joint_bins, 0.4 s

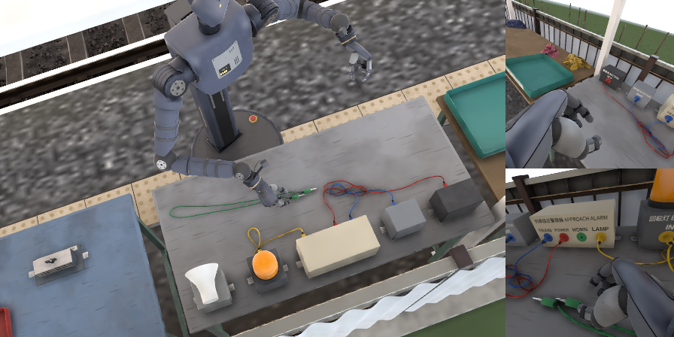R joints 16 35 -39 103 9 -44 93, 580 -151 46, 32 62 -72, 89 -46 0, 13, tips 15 27 124, 15 66 125, 6 43 74, -10 40 66, -22 39 59. L joints -15 45 31 130 56 -64 65, 478 344 263, 44 -60 -67, -81 -58 0, 13, tips 15 -27 124, 15 -67 125, 7 -44 74, -10 -40 66, -21 -39 60. Torso joints 780. Base. Camera 1123 -604 1930, -35 21 -91, 67 74 -9

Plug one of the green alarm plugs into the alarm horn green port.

128 127 128 127 127 128 128 34 128 128 128 128 128 128 128 128 128 128 128 128 128 128 128 128 128 128 128 128 128 128 34 128 128 128 128 128 128 128 128 128 128 128 128 128 128 128 128 128 128 128
